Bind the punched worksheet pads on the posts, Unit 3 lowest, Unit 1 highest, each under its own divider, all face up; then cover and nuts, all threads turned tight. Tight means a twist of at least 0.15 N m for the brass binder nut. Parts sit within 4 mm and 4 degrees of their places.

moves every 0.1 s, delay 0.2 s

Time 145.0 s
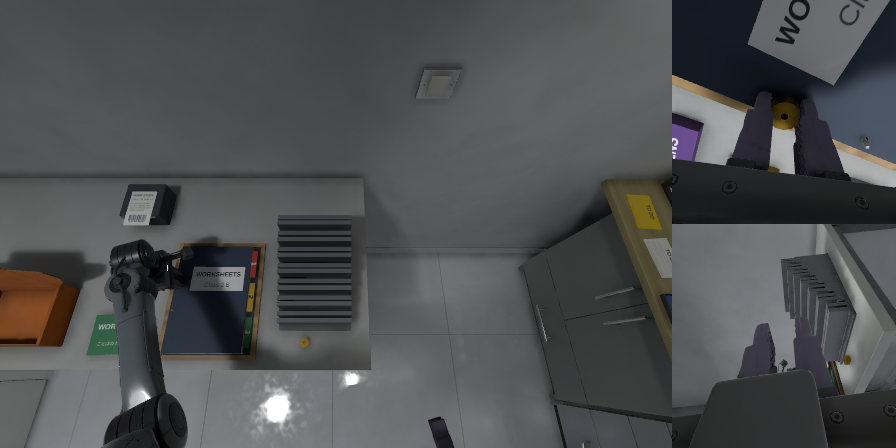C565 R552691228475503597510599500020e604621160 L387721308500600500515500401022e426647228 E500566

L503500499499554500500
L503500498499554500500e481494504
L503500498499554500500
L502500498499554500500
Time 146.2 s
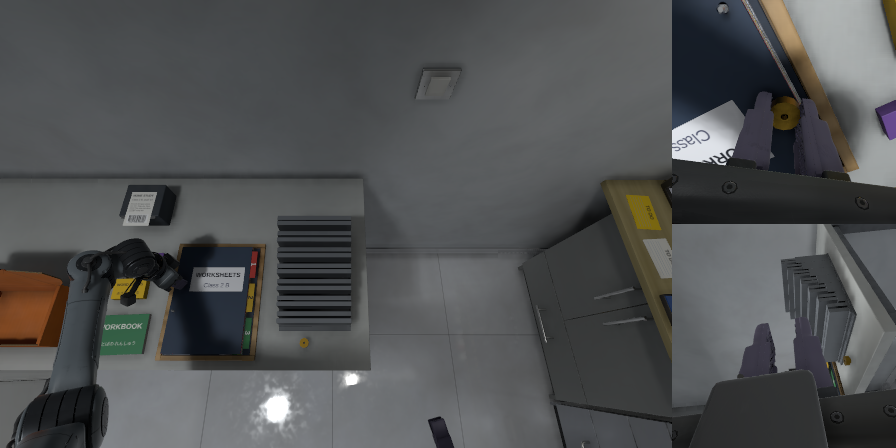C565 R552691228475503597510599500020e604622160 L388722308500600501428500570022e399637232 E500566

L499500498500553501500
L499500498500553501500
L499500499500554501500
L499500499500554501500e490490505
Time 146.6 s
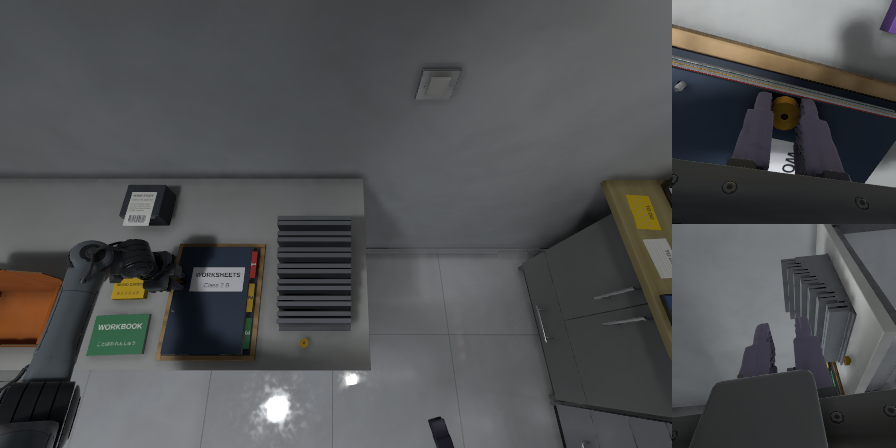C565 R552691228475503597510599500020e604622160 L388722308500600500493500600022e391631235 E500566

L499500500500553500500
L499500500500553500500
L499500500500554500500
L500500500500554500500
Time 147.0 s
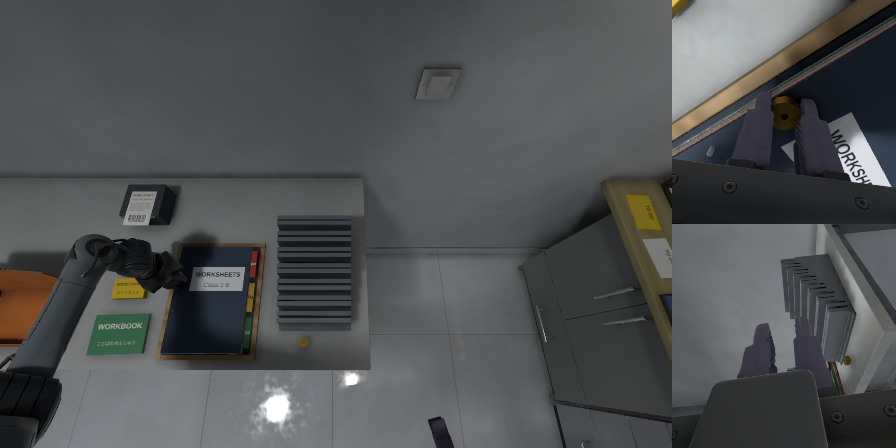C565 R552691228475503597510599500020e604622160 L388722307500600500576500565022e386626238 E500566

L500500500500550500500
L500500501500531500500
hold
L501500501500501500500
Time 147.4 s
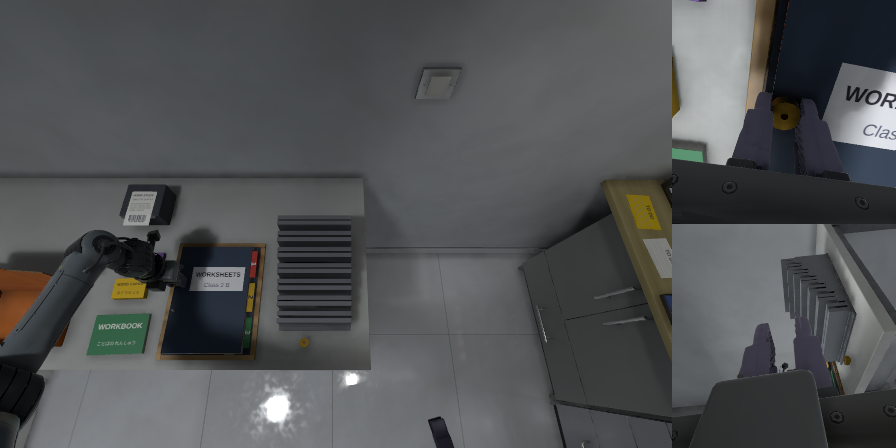C565 R552692228475503597510599500020e604622160 L388722307500600500600500501022e382621241 E500566

hold
L501500501500500500510
L501500501500500500508
hold
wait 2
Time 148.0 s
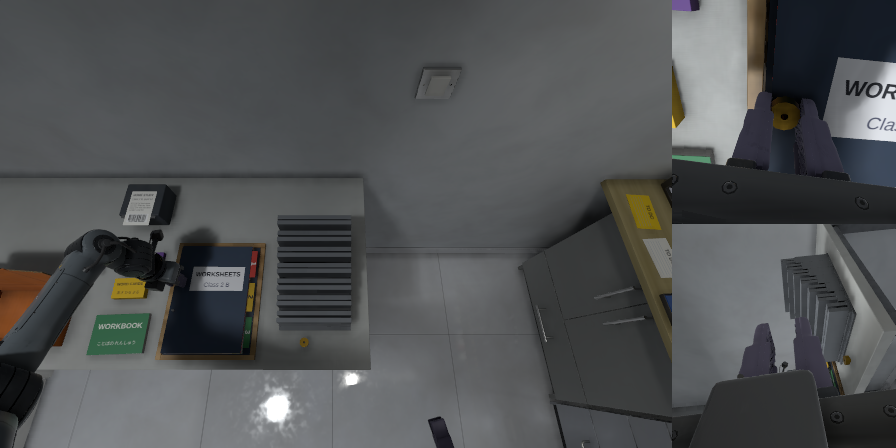C565 R552691228475503597510599500020e604622160 L388722307500600500600500491022e382620241 E500566

hold
L499500499500496500500
L500500500500477500500
L500500500500457500500e507511493
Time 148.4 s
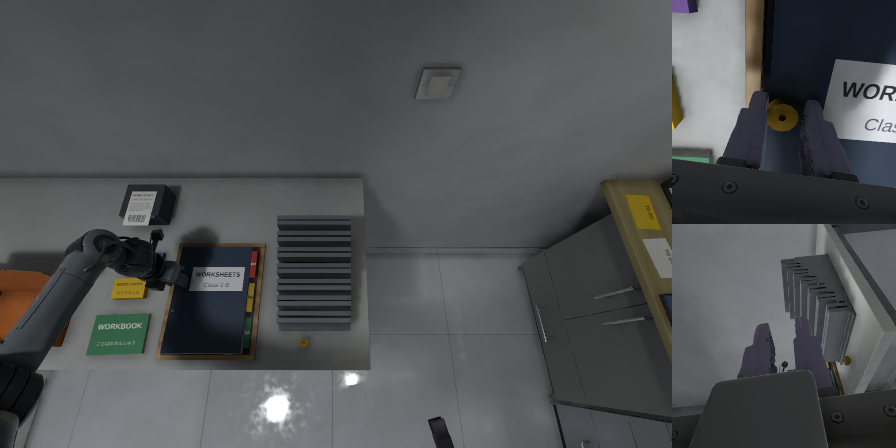C565 R552691228475503597510599500020e604622160 L388722308500600500600500491030e382620241 E500566

L500500500500448500500
L500501499500446500500
L500500500500446501500
L500500500500446500500
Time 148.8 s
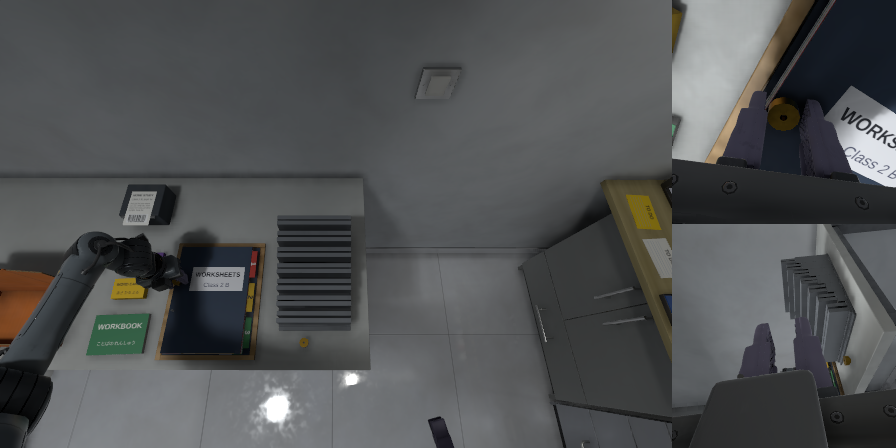C565 R552691228475503597510599500020e604622160 L388722308500600500589500545030e384624239 E500566

L500500500500446500500
L500500500500446500500e514514494
L501500500500446500500
L501500500500446500500
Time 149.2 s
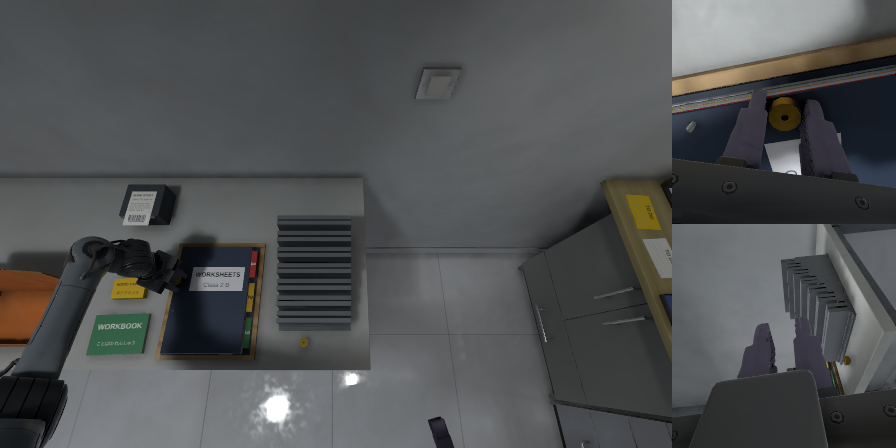C565 R552691228475503597510599500020e604622160 L388722308500600500537500593030e388628236 E500566

L500500500500446500500
L500500500500446500500
L500500500500447500500
L500500501500447500500e523514495
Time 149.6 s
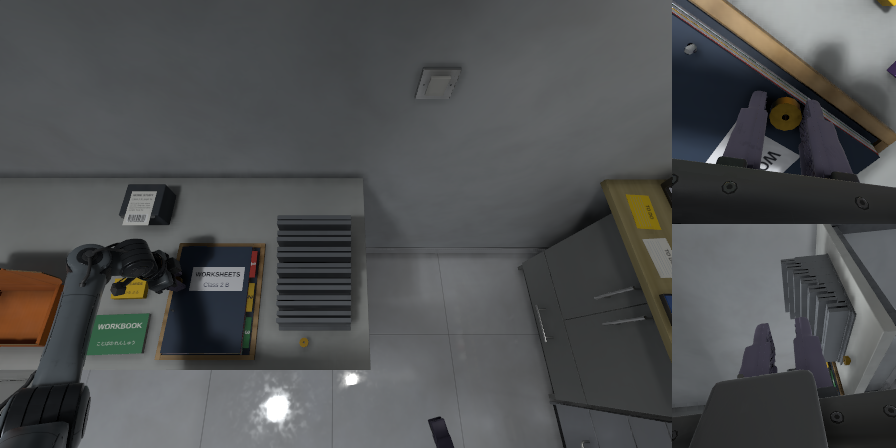C565 R552691228475503597510599500020e604622160 L388721308500600500456500590030e395634234 E500566

L500500500499446500500
L501500499499446500500
L500500501500447501500
L500500501500447501500
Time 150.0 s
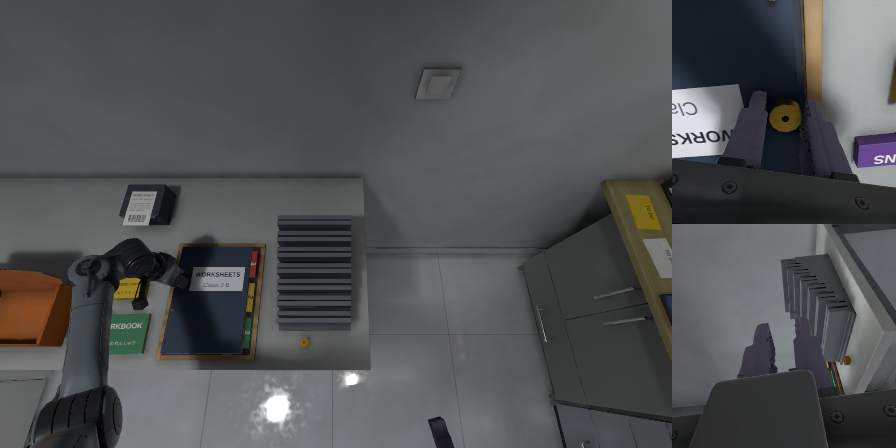C565 R552691228475503597510599500020e604622160 L388721308501600500404500528030e405640231 E500566

L500500500500446500500
L500500500500447500500
L500500500500447501500
L500500500500447501500
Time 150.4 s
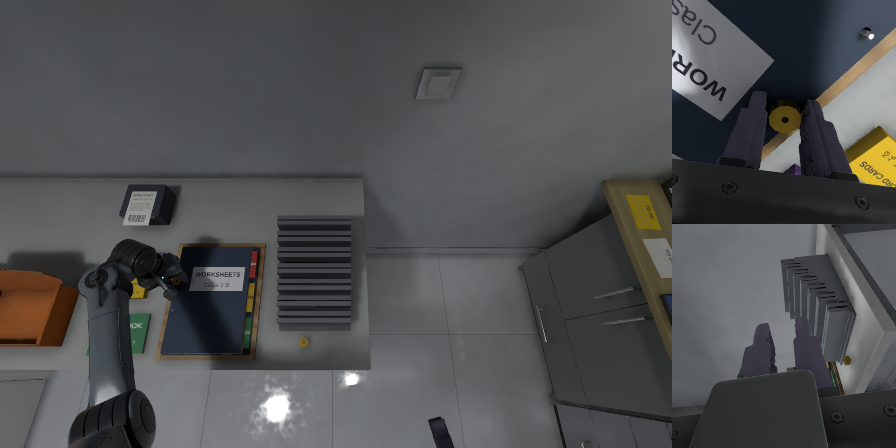C565 R552691228475503597510599500020e604622160 L388721308501600500421500439030e415645229 E500566

L500500500500447501500
L500500500500446501500
L500500501500446501500
L500500501500447500500
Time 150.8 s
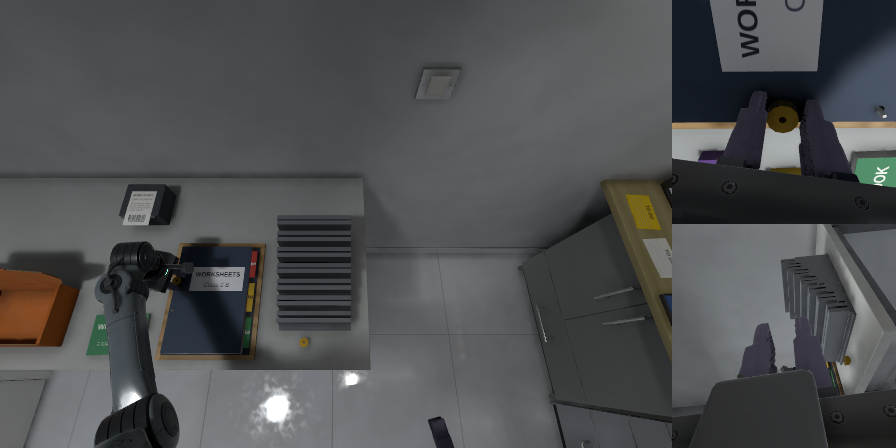C565 R552691228475503597510599500020e604622160 L388721307501600500481500402030e423647228 E500566

L499499501500447500500
L500500500500447501500
L500500500500447501500e506500504
L500500500500446501500
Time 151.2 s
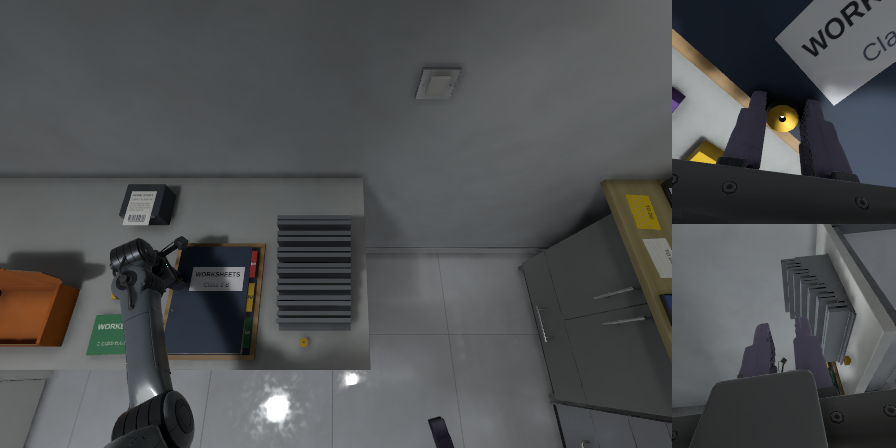C565 R552691228475503597510599500020e604622160 L388721308501600500560499420030e429647229 E500566

L499500500500446500500
L500500500500447500500
L500500500499447500500
L500500500499450500500
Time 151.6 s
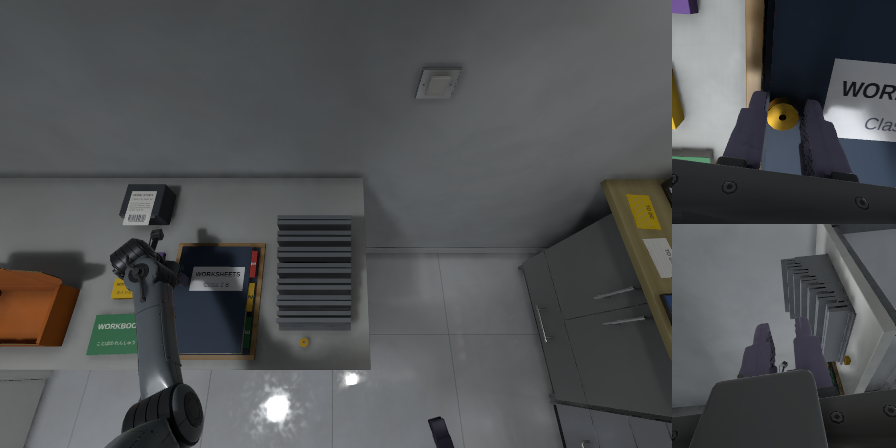C565 R552691228475503597510599500020e604621160 L388721308500600500600500501030e432647233 E500566

L500500500500469501500
hold
L500500499
L499500500499501500470
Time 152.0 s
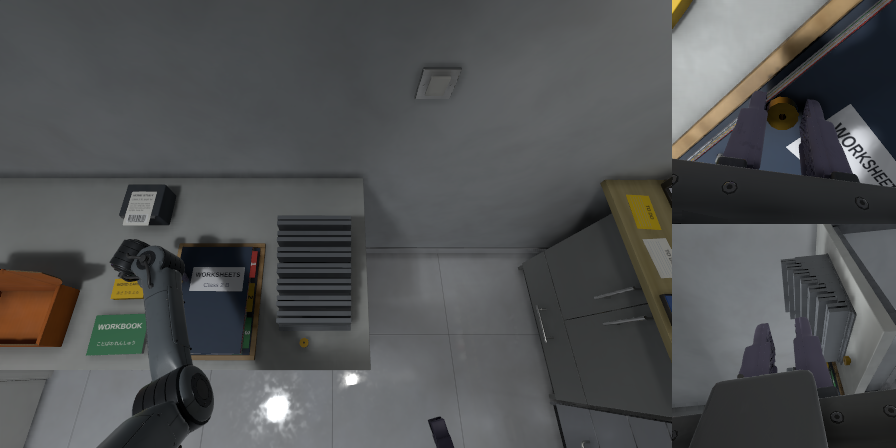C565 R552691228475503597510599500020e604622160 L388721308500600501577500564030e435645239 E500566

hold
L500500500500500500500
hold
hold
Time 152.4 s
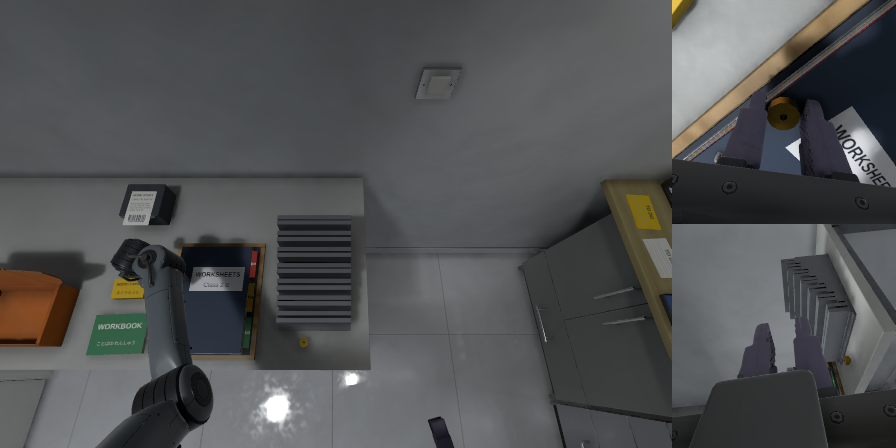C565 R552691228475503597510599500020e604622160 L388721308500600500577500564030e435645239 E500566

hold
L501500500500504500500
L500500500500522500500
L500500500500542500500
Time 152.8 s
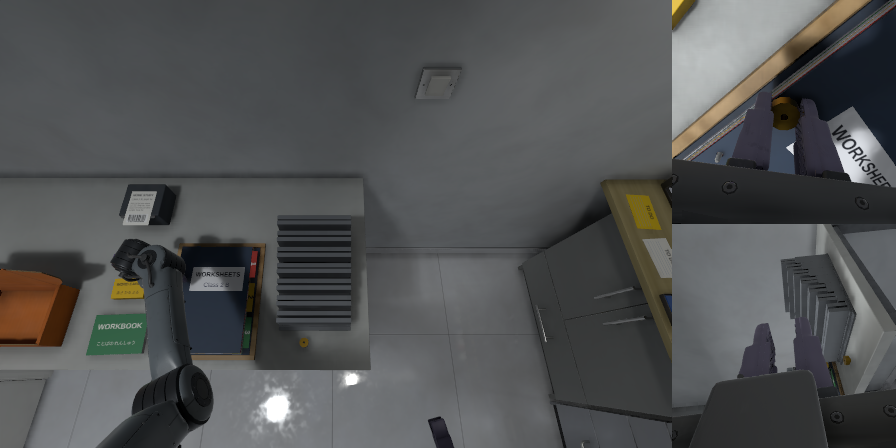C565 R552691228475503597510599500020e604622160 L388721308500600500577500564022e435645239 E500566

L501500500500551500500
L501500500500552500500
L501500500500552500500
L501500500500553500500
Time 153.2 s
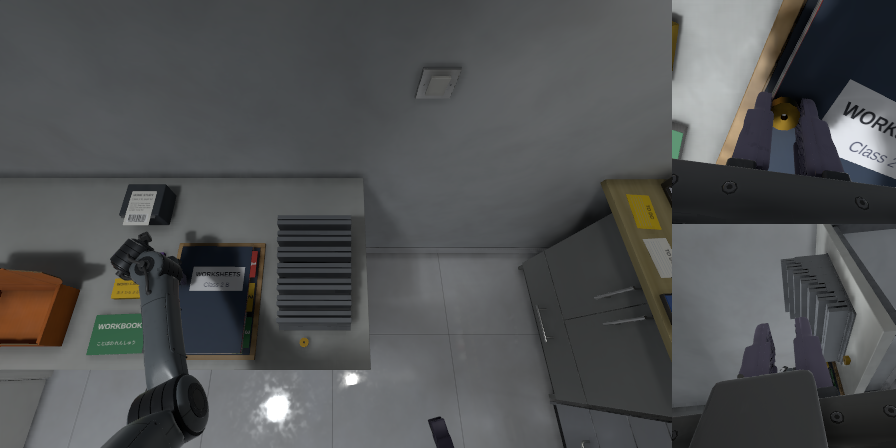C565 R552691228475503597510599500020e604621160 L388721308500600500599500516022e433646234 E500566

L501500500500553500500e490502489
L502500500500552500500
L502500500500552500500
L502500500499552500500
